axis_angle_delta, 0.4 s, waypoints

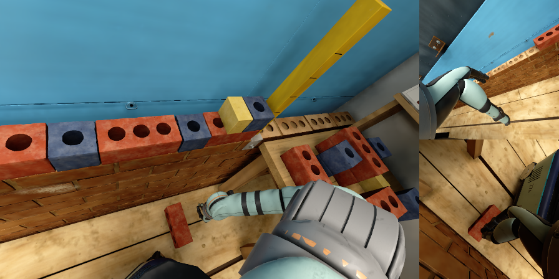R 240 -383 287, 59 -27 -77, -70 31 -64, 0, tips 11 36 104, 19 42 106, 3 45 105. L 318 457 1004, 0 0 -100, -100 0 0, 81, tips 13 10 103, 18 -89 104, 3 -90 105. Base. Head -49 38. Camera 291 -65 1067, 16 -59 -79, -66 -66 36

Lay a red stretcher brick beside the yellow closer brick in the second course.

right position: -0.4 0.4 -0.8; gripper: 4.5; thumb: 0.0 -3.6 0.2; index: 0.2 3.3 0.2; middle: -0.1 3.7 0.1
left position: 0.0 0.0 0.0; rotation: 0.97 0.20 -0.16 0.1
base: 0.0 0.0 0.0
